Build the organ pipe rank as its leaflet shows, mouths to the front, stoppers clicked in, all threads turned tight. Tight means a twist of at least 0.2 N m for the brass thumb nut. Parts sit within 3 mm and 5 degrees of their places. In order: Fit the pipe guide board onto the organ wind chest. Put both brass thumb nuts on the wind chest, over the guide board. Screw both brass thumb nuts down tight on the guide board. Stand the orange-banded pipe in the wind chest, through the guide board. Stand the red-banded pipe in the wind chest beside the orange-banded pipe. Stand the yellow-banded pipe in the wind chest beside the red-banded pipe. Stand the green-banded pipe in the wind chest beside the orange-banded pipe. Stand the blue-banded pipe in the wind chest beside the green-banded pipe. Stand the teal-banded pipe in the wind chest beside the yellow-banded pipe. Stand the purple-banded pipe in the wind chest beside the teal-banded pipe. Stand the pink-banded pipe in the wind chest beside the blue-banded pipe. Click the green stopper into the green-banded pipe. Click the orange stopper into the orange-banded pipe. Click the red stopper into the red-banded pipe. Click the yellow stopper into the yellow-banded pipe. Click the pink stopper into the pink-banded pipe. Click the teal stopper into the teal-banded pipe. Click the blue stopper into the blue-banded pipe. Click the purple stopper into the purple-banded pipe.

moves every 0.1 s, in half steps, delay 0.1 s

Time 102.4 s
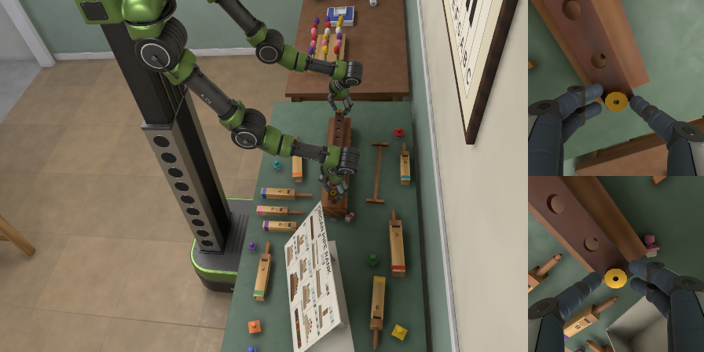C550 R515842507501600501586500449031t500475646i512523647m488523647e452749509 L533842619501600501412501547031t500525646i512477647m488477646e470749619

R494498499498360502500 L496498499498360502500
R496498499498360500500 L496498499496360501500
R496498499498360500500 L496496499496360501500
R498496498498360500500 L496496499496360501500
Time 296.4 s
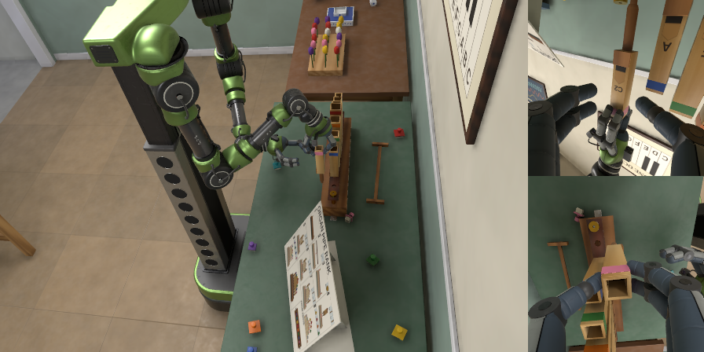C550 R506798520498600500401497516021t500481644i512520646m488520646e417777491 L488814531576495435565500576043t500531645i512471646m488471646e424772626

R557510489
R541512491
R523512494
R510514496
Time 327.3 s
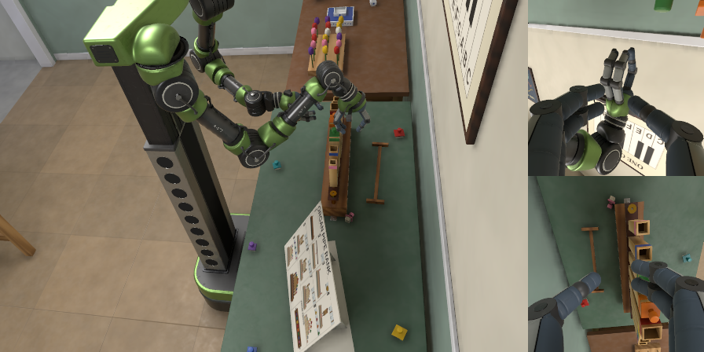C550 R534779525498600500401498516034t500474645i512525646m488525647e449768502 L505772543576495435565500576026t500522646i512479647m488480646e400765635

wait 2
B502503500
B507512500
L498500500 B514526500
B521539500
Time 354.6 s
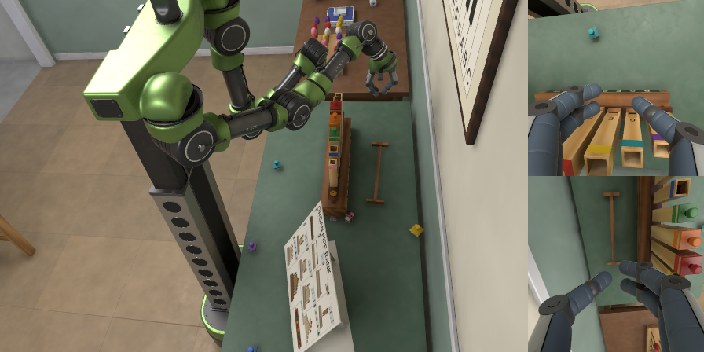C550 R562764551499600500401499516008t500487645i512512647m488512647e484724495 L503796595479597490529516594035t500527645i512475647m488475647e443777545

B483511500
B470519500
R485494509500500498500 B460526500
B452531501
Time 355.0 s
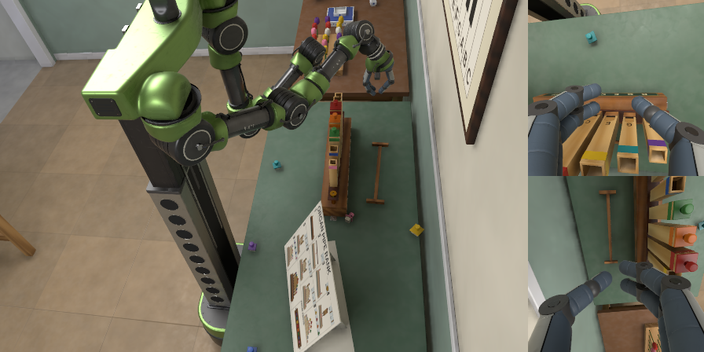C550 R558764555498600500401498516008t500487645i512512647m488512647e478724500 L499796599478597490529516594035t500527645i512475647m488475647e437777550

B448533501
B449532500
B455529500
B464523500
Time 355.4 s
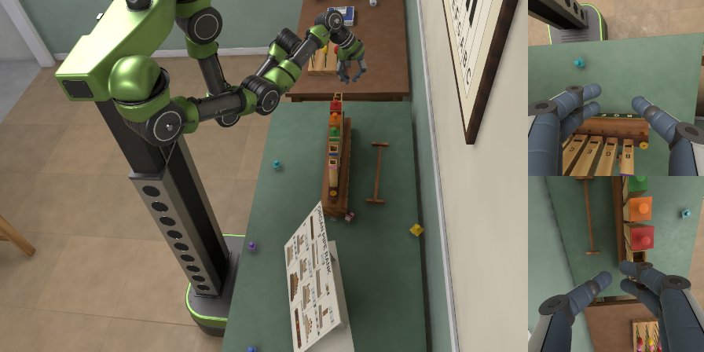C550 R537763574499600499401500516008t500487645i512512647m488512647e460724517 L478796618479597489529517594035t500527645i512475647m488475647e419777566

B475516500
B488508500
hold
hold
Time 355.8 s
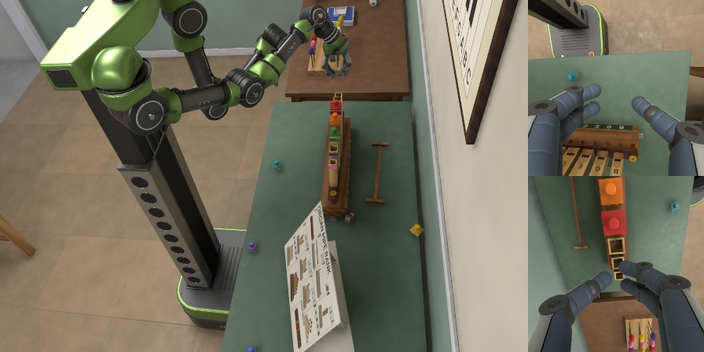C550 R527763583499600500401500516008t500487645i512512647m488512647e451724525 L468796626479597489529516594035t500527645i512475647m488475647e409777575

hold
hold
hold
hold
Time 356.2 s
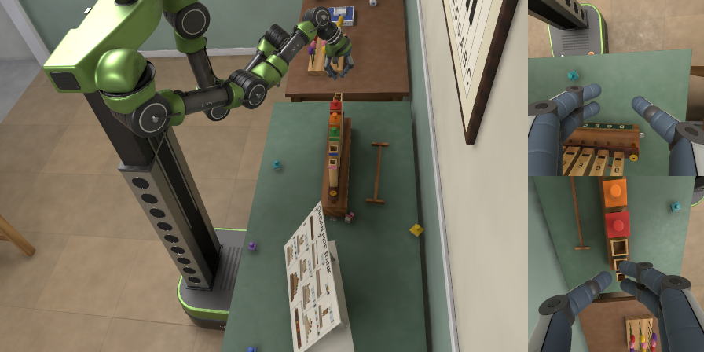C550 R529764581499600500401499516008t500487645i512512647m488512647e451724525 L470796625478597490529516594035t500527645i512475647m488475647e409777575

hold
hold
hold
R507508505505500495500 L501512480500492498500t500498500m500501500
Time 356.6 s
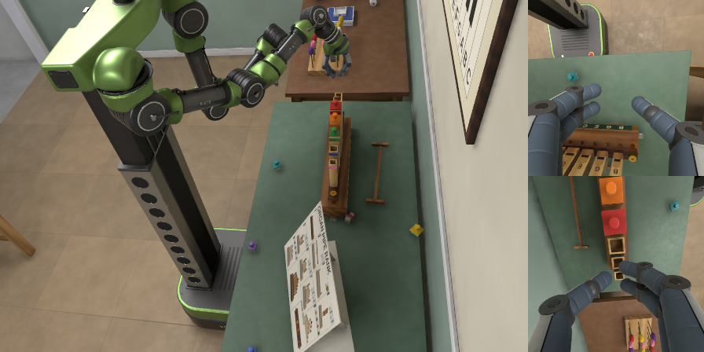C550 R528764582499600500401499516008t500487645i512512647m488512647e451724525 L469796626479597490529516594035t500527645i512475647m488475647e409777575

R512518512509500490500 L502530461497484494500t500496499i500503499m500503499
R508544513 L502550437495476493500t500497500i500503500m500503500
R503568504504500497500 L503564420493472493500m500502500
R493586493498500502500 L502578402493472495500t500495498i500504499m500504499
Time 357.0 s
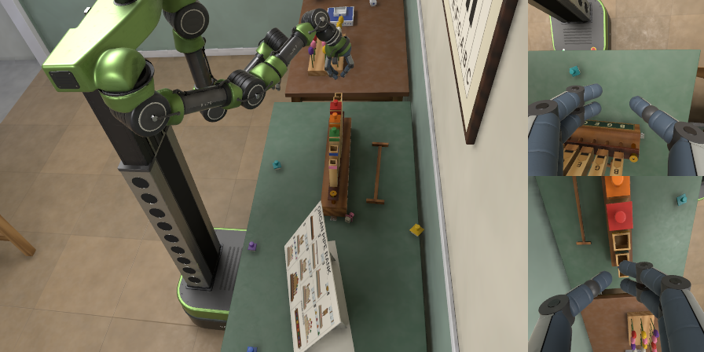C550 R531767584502600503401502516008t500487645i512512647m488512647e450725525 L470800621482597487523517596030t500524645i512477646m488477646e406777573

R490590487497500505500 L500588392493472497500t500499500i500501500m500501500
R486580486497500505500 L494594388498476498500t500495499i500503499m500503499
R486564486497500505500 L485596387500478500500t500501501i500500501m500500501
R488540490 L473600389502480502500t500496499i500504499m500503499
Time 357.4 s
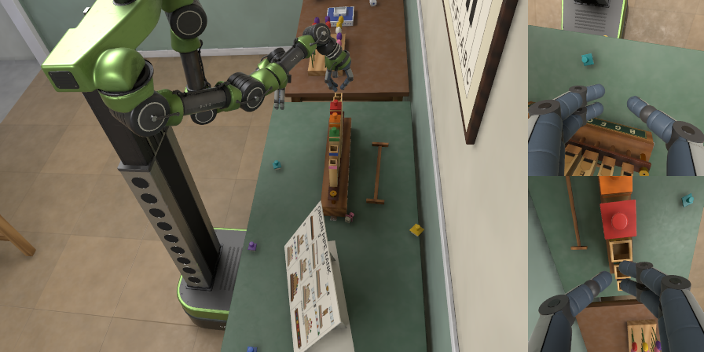C550 R530781583500600501401500516008t500487645i512512647m488512647e450727524 L471815603486597481507520598025t500521645i512479646m488479646e397776571

L466602394506480501500t500502501i500499501m500500501
L457606400510482500500
L454608408516482497500
L455608422519482491500
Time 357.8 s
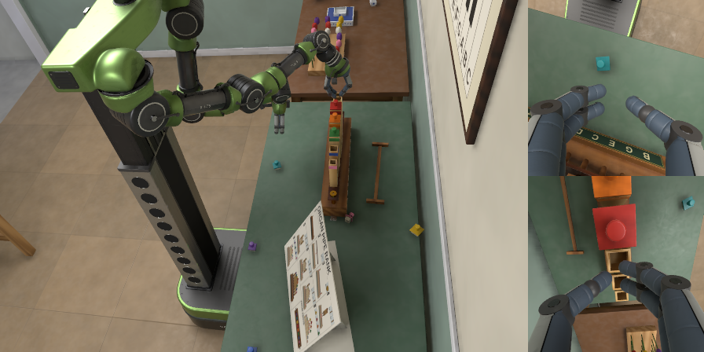C550 R528787582499600500401499516008t500487645i512512647m488512647e449728524 L465834584487598485495515599024t500521645i512480647m488479647e386774576

L461600437522480486500
L474582456521482482500
L487562468517484483500
L495536483510490488500
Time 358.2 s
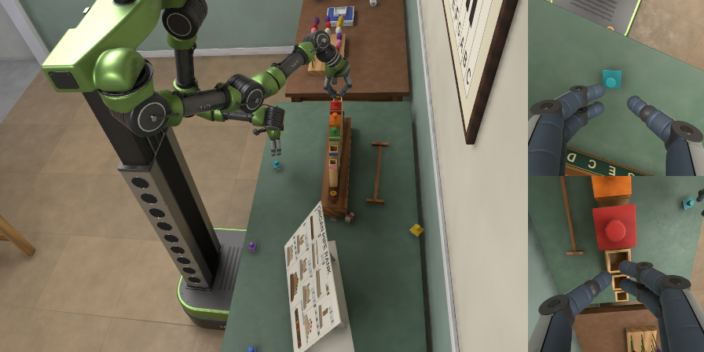C550 R528787582499600500401499516008t500487645i512512647m488512647e449728524 L460851574496600497485502599025t500522645i512479647m488479647e385774582

L498516490505494493500
L499504496
hold
hold
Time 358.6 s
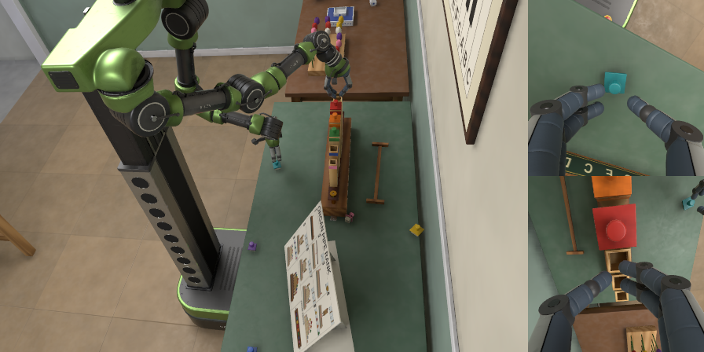C550 R528787582499600500401499516008t500487645i512512647m488512647e449728524 L460854573500600500481500598025t500522645i512479647m488479647e385774583

hold
hold
L480498501
L458498505
L435498509
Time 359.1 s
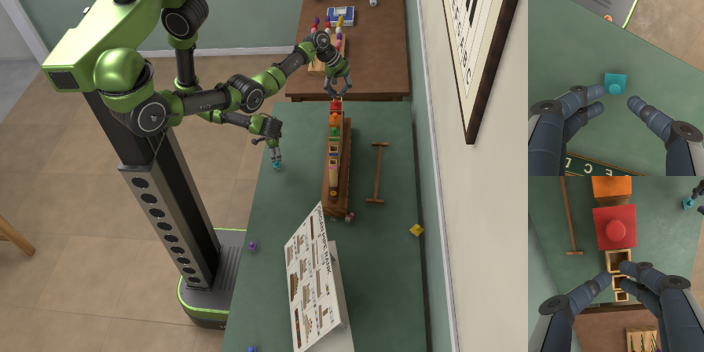C550 R529787582499600500401499516008t500487645i512512647m488512647e449728524 L457854573500600500481500598025t500522645i512479647m488479647e383773584

L423498511
L423500511
L433500509
L456500505
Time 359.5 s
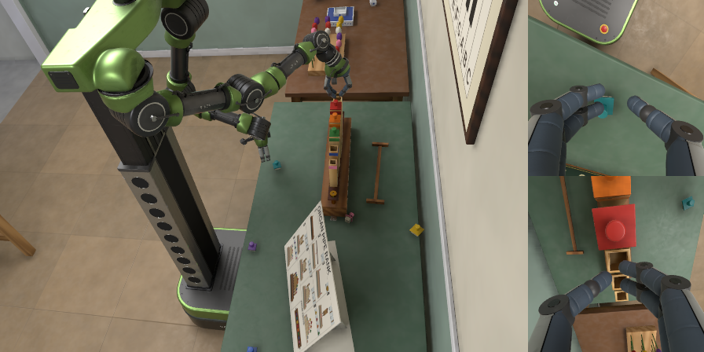C550 R528787582499600500401499516008t500487645i512512647m488512647e449728524 L445854575500600500481500598025t500522645i512479647m488479647e374769590

hold
L492498499
hold
hold
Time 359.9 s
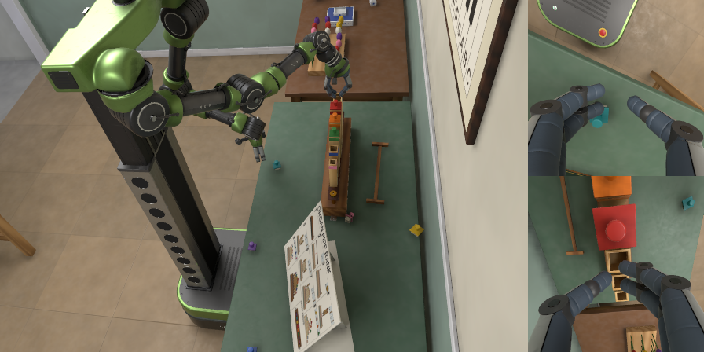C550 R528787582499600500401499516008t500487645i512512647m488512647e450728524 L443854575500600500481500598025t500522645i512479647m488479647e372768591

hold
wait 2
B503505500
B508513500
B515523500
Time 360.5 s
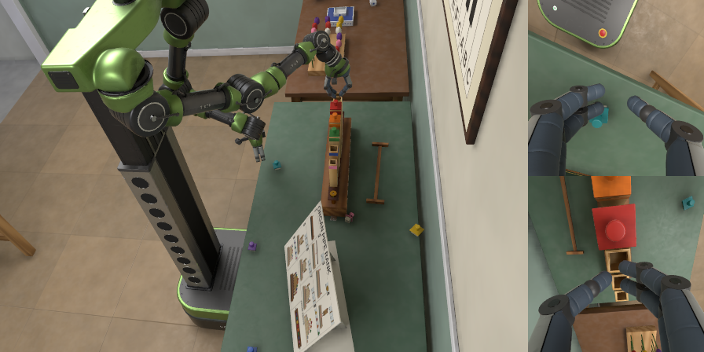C550 R528787582499600501401499516008t500487645i512512647m488512647e450728524 L443854576500600500481500598025t500522645i512479647m488479647e373768592

B520532500
B526540500
B530547500
B534552500
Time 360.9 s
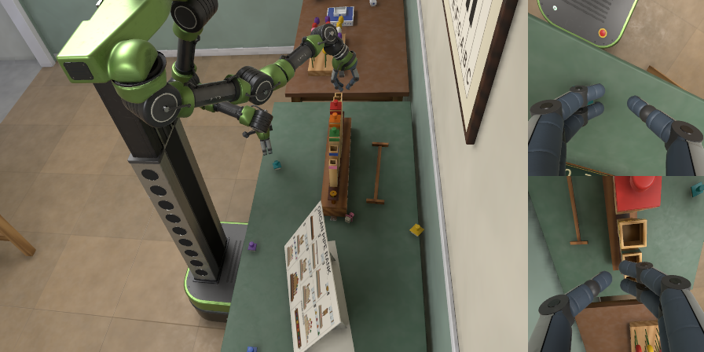C550 R540786595499600501401499516008t500487645i512512647m488512647e464728540 L454854588500600500481500598025t500522645i512479647m488479647e386768607

B536556499
B537558499
B537559500
B537558500
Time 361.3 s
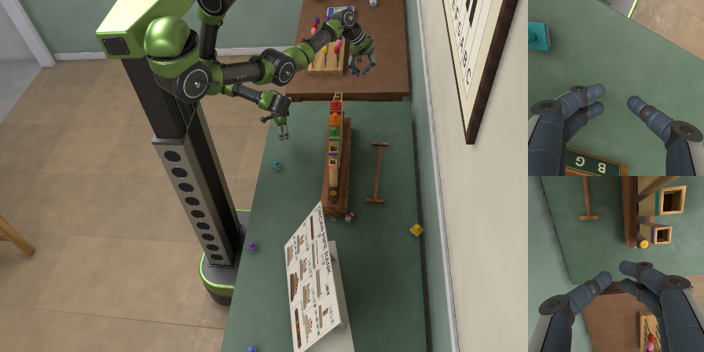C550 R559787615499600500401499516008t500487645i512512647m488512647e483728560 L473854609500600500481500598025t500522645i512479647m488479647e405768628

B536556500
B533552500
B529546500
R493496493500500500500 B525539500
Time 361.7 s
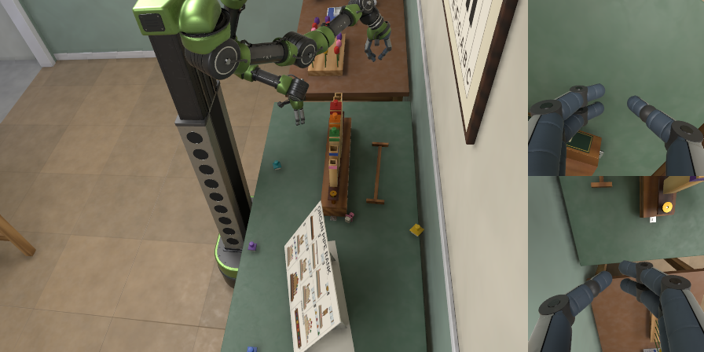C550 R577787636499600500401499516008t500487645i512512647m488512647e500728579 L491854629500600500481500598025t500522645i512479647m488479647e423768647

B520531500
R493494493 B514522500
B508512499
hold
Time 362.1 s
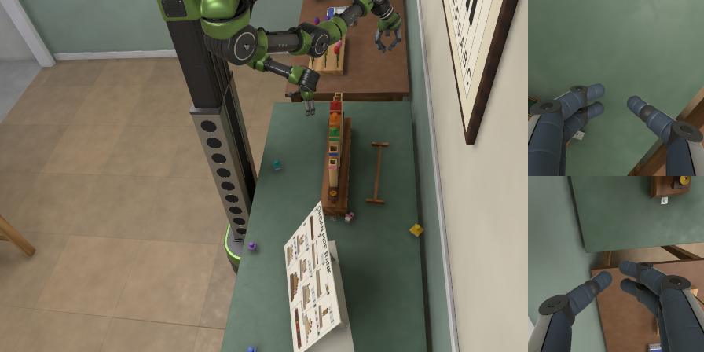C550 R586787646499600500401499516008t500487645i512512647m488512647e507729587 L500854639500600500481500598025t500522645i512479647m488479647e430768656

hold
hold
hold
hold
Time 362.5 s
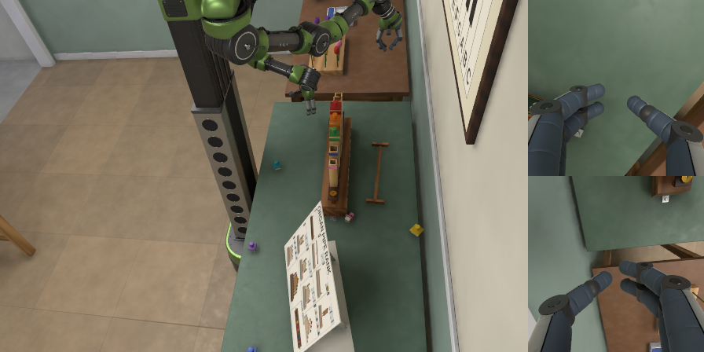C550 R586786645499600500401499516008t500487645i512512647m488512647e508728588 L500854639500600500482500598025t500522645i512479647m488479647e431768656

hold
hold
hold
hold
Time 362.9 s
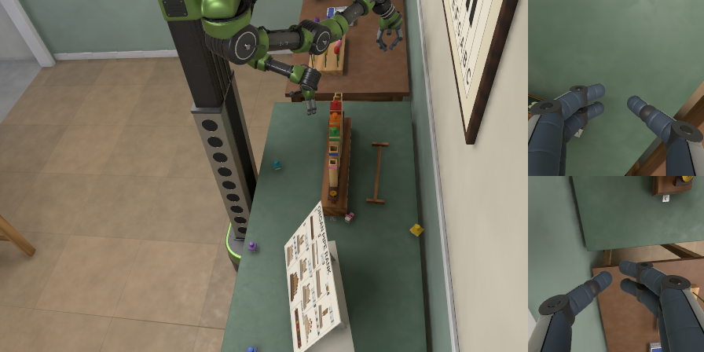C550 R587787646499600500401499516008t500487645i512512647m488512647e508727588 L501854640500600500481500598025t500522645i512479647m488479647e431768656

hold
R496506499e502504502 L498506498e500508498
R498518498e502516502 L500520500e500520498
R498528498e502526502 L500530500e500532498
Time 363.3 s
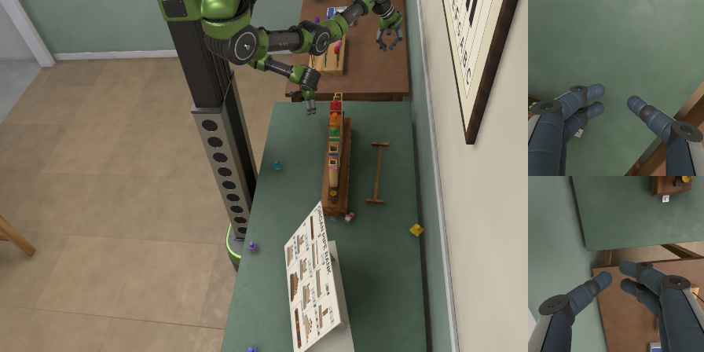C550 R587787646499600500401499516008t500487645i512512647m488512647e508728588 L501854640500600500481500598025t500522645i512479647m488479647e431768656

R498526498e502526502 L500528498e500530498
hold
hold
hold
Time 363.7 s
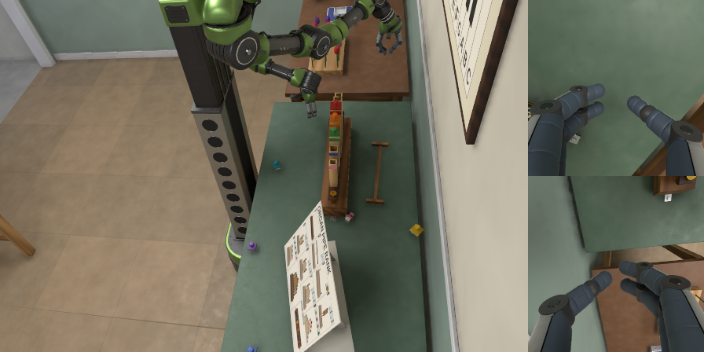C550 R587791646499600500401499516008t500487645i512512647m488512647e508732588 L501859640500600500481500598025t500522645i512479647m488479647e431773656

hold
hold
hold
R500506476500506500500t500498500i500502500m500503500
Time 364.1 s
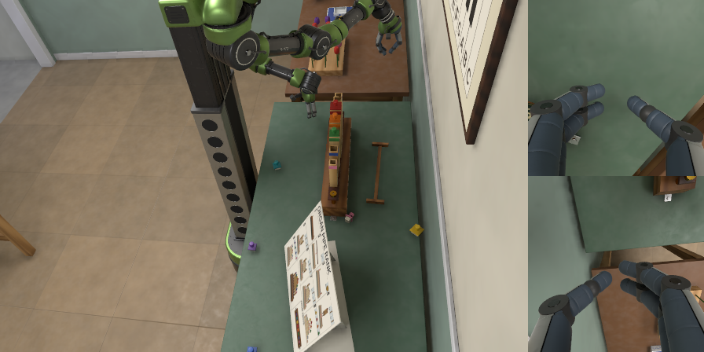C550 R587791646499600500401499516008t500487645i512512647m488512647e508732588 L501859640500600500481500598025t500522645i512479647m488479647e431773656

R502514451500512502500t500490500i500510500m500510500
R503526420500520502500m500510500 L498498498
R504532402501526504500
R502540382501530504500
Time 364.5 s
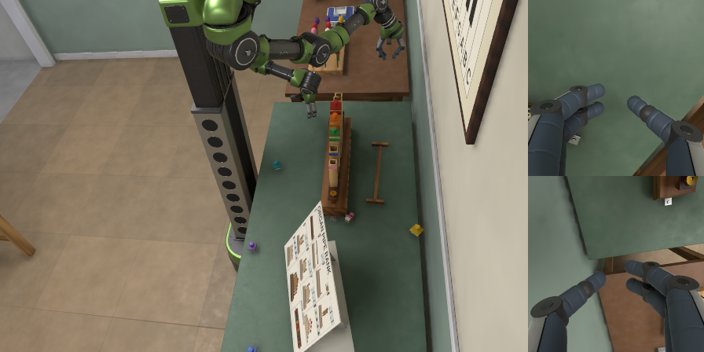C550 R587794638498600500403498524024t500479646i512520647m488520647e507737585 L501859640500600500481500598025t500522645i512479647m488479647e431773656

R502544370501532504500
R501546362500534502500
R501546360500536502500
R498546358500536500500
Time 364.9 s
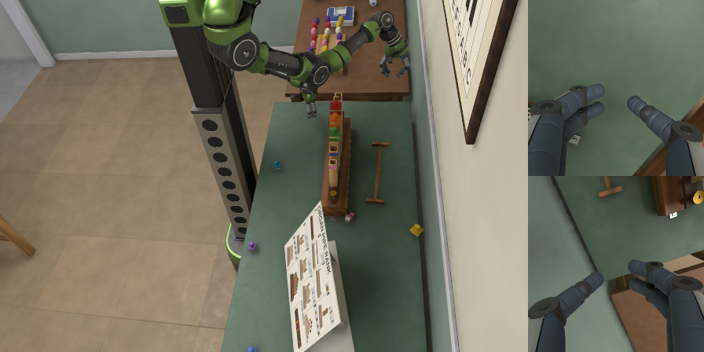C550 R588802616496600502409496542028t500477645i512522647m488522647e505750573 L501859640500600500481500598025t500522645i512479647m488479647e431773656

R496546359502536500500
R494544357502534500500
R494542357504534499500
R494540357504534497500
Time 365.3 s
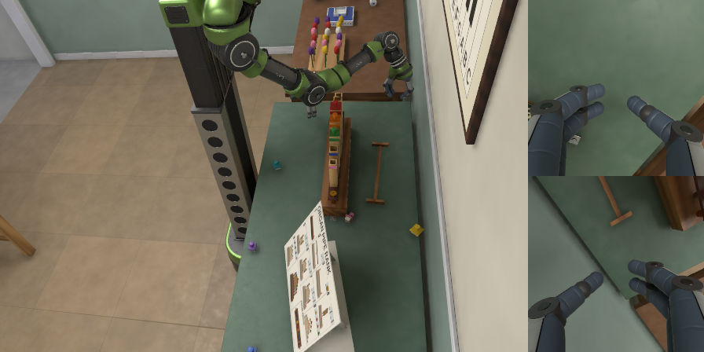C550 R588810593497600504420495559028t500477645i512522647m488522647e501760561 L501859640500600500481500598025t500522645i512479647m488479647e431773656

R492542357504534497500
R490542358503534495500
R488542358503534495500
R488544358503534493500
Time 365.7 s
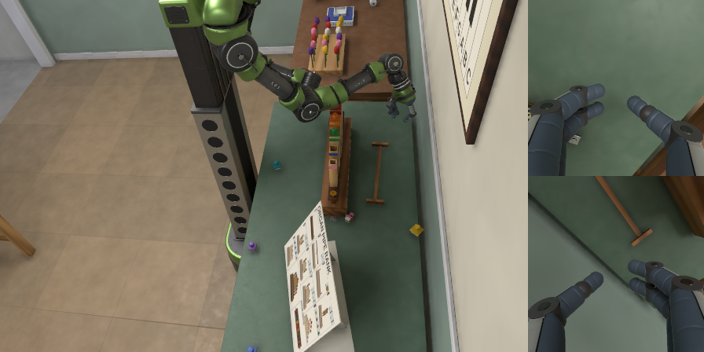C550 R587817569500600507433494574028t500477645i512522647m488522647e496767549 L501859640500600500481500598025t500522645i512479647m488479647e431773656

R488544360501534492500
R488548360501532492500
R489548362501532492500
R491550362500532490500
